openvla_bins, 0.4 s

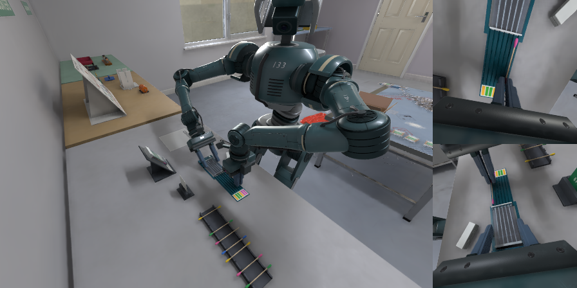R -22 76 811, 44 90 -7, -81 37 -45, 51. L 82 141 718, 4 81 59, 82 -36 44, 4. Base. Camera 558, -4 -81 -58

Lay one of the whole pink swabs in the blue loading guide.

129 126 128 129 129 130 99 128 129 129 129 128 128 33 128 128 128
